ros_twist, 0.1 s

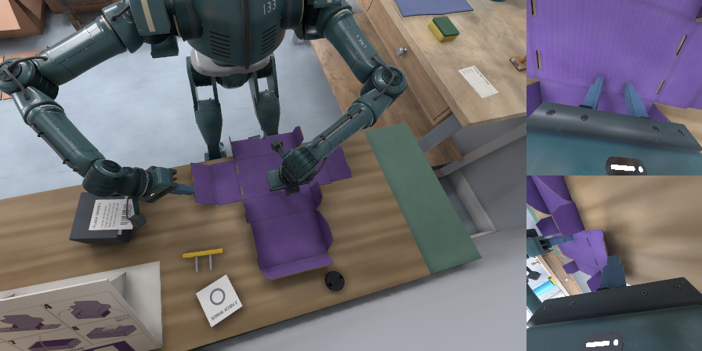R 437 -226 824, 2 66 -75, -1 -75 -66, 0. L 469 39 788, -12 1 -99, 2 100 0, 39. Base. Camera 684 -130 1463, -35 16 -92, 25 97 8

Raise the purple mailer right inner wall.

right_twist: {linear: {x: 0.005, y: 0.098, z: 0.137}, angular: {x: -0.16, y: -0.05, z: 0.00}}
right_gripper: {position: 0.000}
left_twist: {linear: {x: 0.000, y: 0.000, z: 0.000}, angular: {x: 0.00, y: 0.00, z: 0.00}}
left_gripper: {position: 0.040}
cmd_vel: {linear: {x: 0.000, y: 0.000}, angular: {z: 0.00}}
